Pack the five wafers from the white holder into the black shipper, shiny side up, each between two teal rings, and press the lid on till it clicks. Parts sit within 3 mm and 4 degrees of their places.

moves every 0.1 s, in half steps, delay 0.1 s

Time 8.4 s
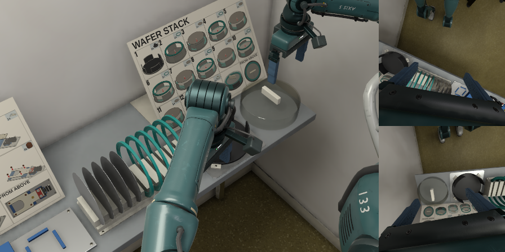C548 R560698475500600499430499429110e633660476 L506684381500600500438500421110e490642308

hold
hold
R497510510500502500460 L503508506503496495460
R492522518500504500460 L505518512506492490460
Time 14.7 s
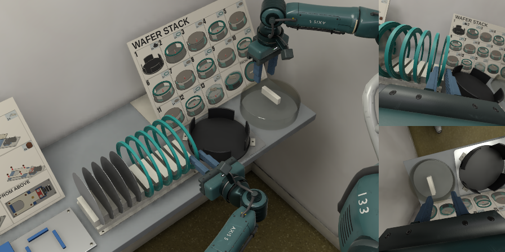C548 R550722495500600500421500438044e624669477 L500734436439512579579500561018e495718328

L498500499500500500482
hold
L500500500
hold
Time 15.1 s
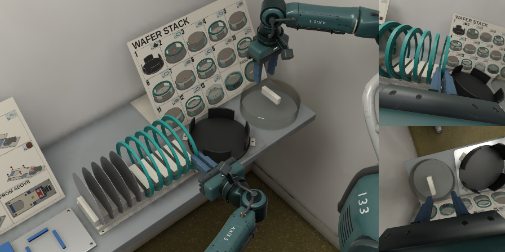C548 R550722495500600500421500438044e624669477 L500734436439512579579500561007e495718328

hold
hold
L500494500
L500482500500502500500
L500458500
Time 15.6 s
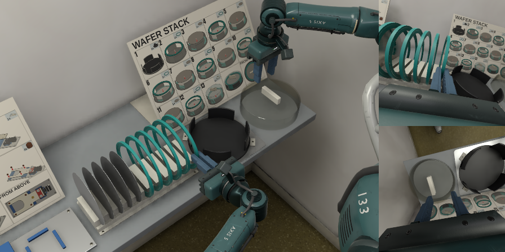C548 R550722495500600500421500438044e624669477 L500733436439513579579500561006e495718328

L500432500
L499412502e480458511
L499400502e478450515
L503402502505498496500
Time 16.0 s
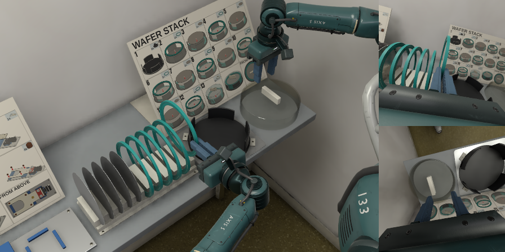C548 R550722495500600500421500438044e624669477 L500717436440513579580500560006e492712329

L509416505511498488500
L517446510515498481500
L524480514521496475500
L528508516523494472500
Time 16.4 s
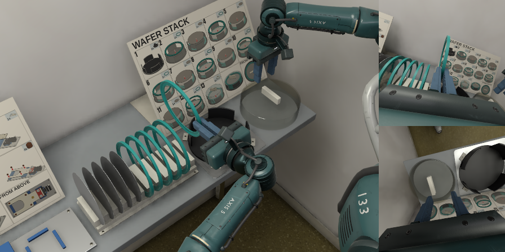C548 R550722495500600500421500438044e624669477 L502702437440512579578486561006e490707333

L526520515523496472500
L524524514523496472500
L524528514523496472500
L524528514524496470500
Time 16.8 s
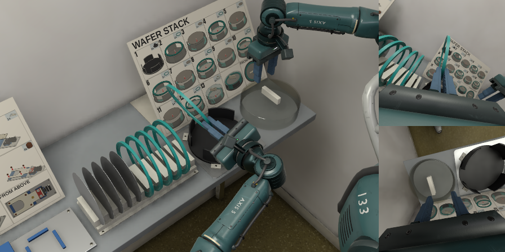C548 R550722495500600500421500438044e623669477 L508706441440511579570459559006e496715337

L524528514524496470500
L522528515523496472500
L522528515523496472500
L523528513523496472500
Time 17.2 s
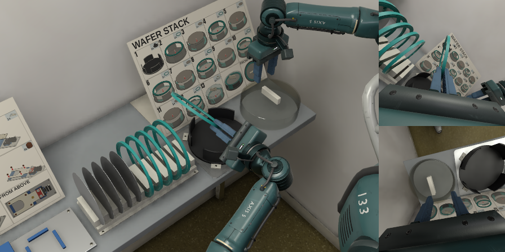C548 R550722495500600500421500438044e623669477 L513713444440510579556435551006e504724339

L523528513523496472500
L522530515522496469500
L520530514521496471500
L521530512523496472500e533524503
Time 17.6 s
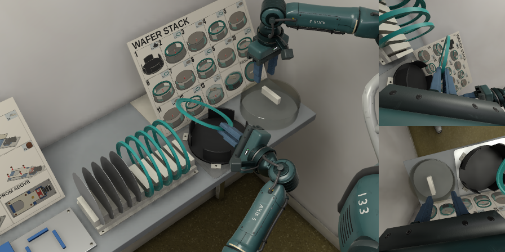C548 R550722495500600500421500438044e623669477 L518719447440510579538417540006e512731341

L520530514523496472500
L520530514524496470500
L520530514524496470500
L520530514521496471500
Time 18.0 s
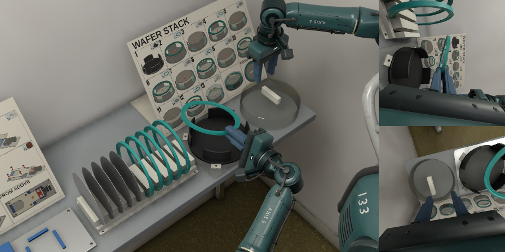C548 R550722495500600500421500438044e624669477 L522725450439509579517405524006e520737341

L518530513520496473500
L516530512517498478500
L518530513514498483500
L516526512510498487500
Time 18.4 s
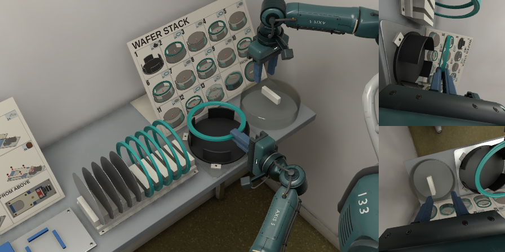C548 R550722495500600500421500438044e624669477 L526732453439509579499401511006e527741342

L513520510
L509512505
L503506502
hold
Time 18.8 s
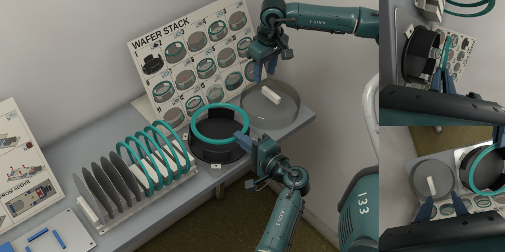C548 R550722495500600500421500438044e624669477 L528736454439509579494400507006e531742343

hold
hold
L499506502
L497514501
L499526502
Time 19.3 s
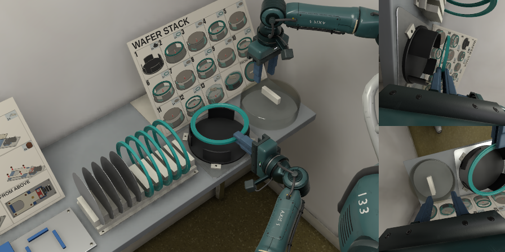C548 R550722495500600500421500438044e624669477 L528737455439509579494400507006e531742343

L499534502500502500500
L500538500
L498538499
L500534500
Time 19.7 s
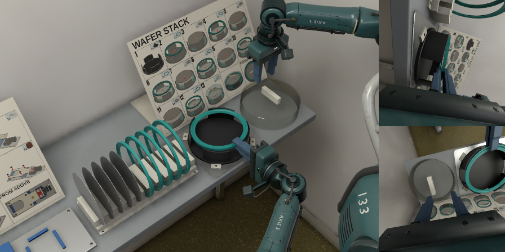C548 R550722495500600500421500438044e624669477 L528744455440509579494400507006e532743342

L500530500
L500524500
L502514501e497498501
hold
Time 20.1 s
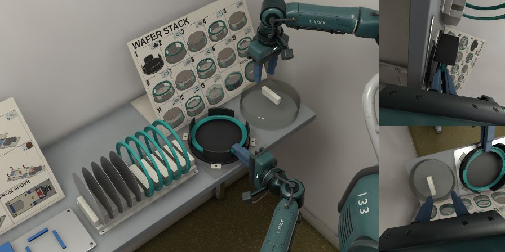C548 R550722495500600500421500438044e624669477 L527750455440509579494400508006e533744341

L500502500
hold
hold
L498498499500500500510
L500498500500500500507
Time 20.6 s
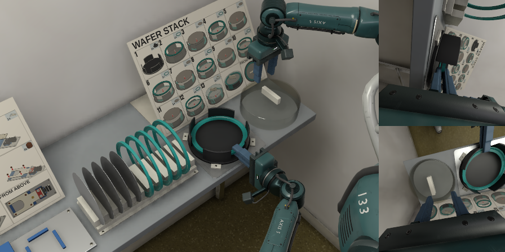C548 R550722495500600500421500438044e624669477 L528750455440510579494400508006e533744341

L500500500
hold
L501500498
L508500491
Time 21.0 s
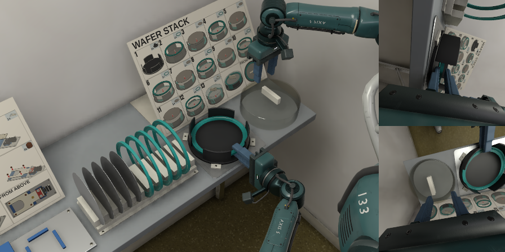C548 R550722495500600500421500438044e624669477 L528750455440510579494400508013e533744341

L514498480
L515498470
L513496461498500503500
L493492457490502513500
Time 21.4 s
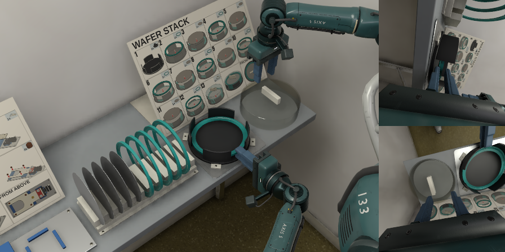C548 R550722495500600500421500438044e624669477 L530750451440510579494400508013e533745338

L469490454482502524500
L453486457479504529500
L450486459477504528500e442482464
L449486461476504530500e441476466
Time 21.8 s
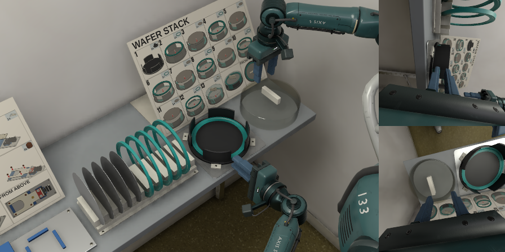C548 R550722495500600500421500438044e624669477 L525748441440510579509402519013e526745329

L450488462478504531500e447476465
L450488462479504529500e450474462
L449486461477504528500
L449486461476504530500
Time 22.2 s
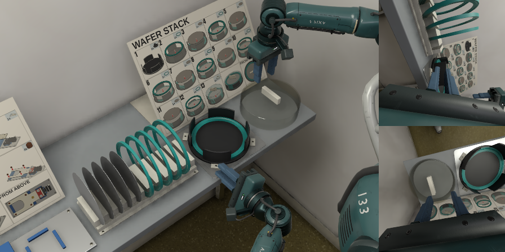C548 R550722495500600500421500438044e624669477 L514745433440510580531411535013e514740321

L448488463478504531500
L448488463479504529500
L449488461477504528500
L450486462476504530500
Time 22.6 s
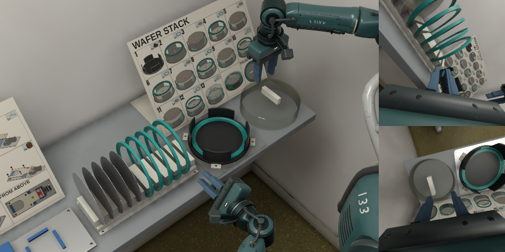C548 R550722495500600500421500438044e624669477 L503742424440511580550428548013e504732312

L449486461478504531500
L449488461479504529500e466454459
L450486462479504529500
L449486461477504528500
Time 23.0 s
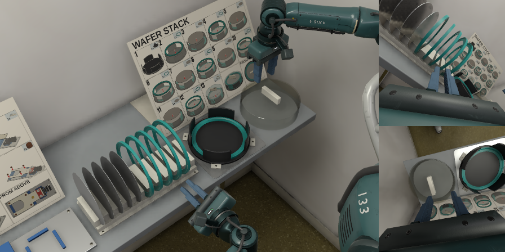C548 R550722495500600500421500438044e624669477 L492739416440511580566450556013e496723303

L450488462477504528500
L449486461478504531500
L450488462479504529500
L451490469478504526500
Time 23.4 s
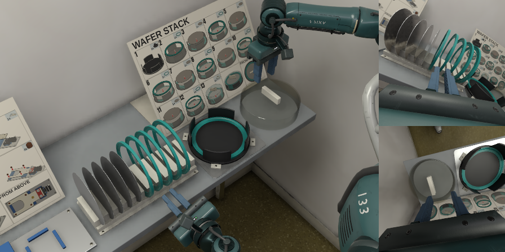C548 R550722495500600500421500438044e624669477 L481736407440512579576476561013e492714294

L454492480482502524500
L456496500488502516500
L458500520493502508500
L468502528496500502500
